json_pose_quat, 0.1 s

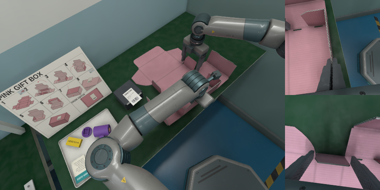R 783 -104 785, 0 0 -100, -99 -17 0, 103. L 555 13 820, 6 -37 -93, -98 -18 0, 3. Base. Camera 373 322 1441, 48 -11 -87, -42 -90 -12
{"right": {"position": [0.783, -0.104, 0.785], "rotation": [0.002, 0.763, -0.646, 0.000], "gripper": 0.103}, "left": {"position": [0.555, 0.013, 0.820], "rotation": [0.125, 0.753, -0.629, 0.147], "gripper": 0.003}, "base": [0.000, 0.000, 0.000]}

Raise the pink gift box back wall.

{"right": {"position": [0.783, -0.104, 0.784], "rotation": [0.001, 0.763, -0.646, 0.000]}, "left": {"position": [0.555, 0.013, 0.816], "rotation": [0.126, 0.750, -0.633, 0.145]}}
